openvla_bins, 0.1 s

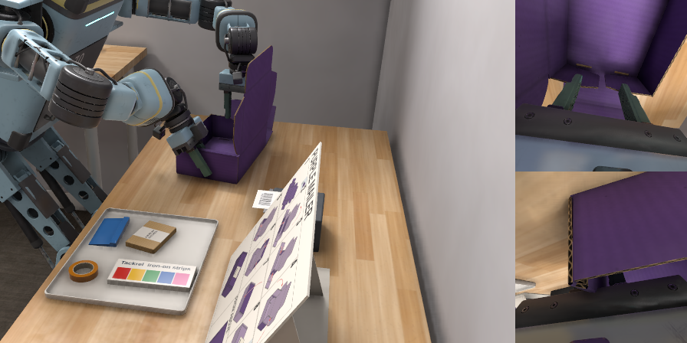R -121 -7 1410, 49 83 25, 30 -43 85, 18. L -48 -155 1585, -4 90 44, -95 -18 27, 60. Base. Camera 656, 4 -89 -45

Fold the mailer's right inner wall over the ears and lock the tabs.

128 128 128 128 129 128 32 128 128 128 128 128 128 139 128 128 128
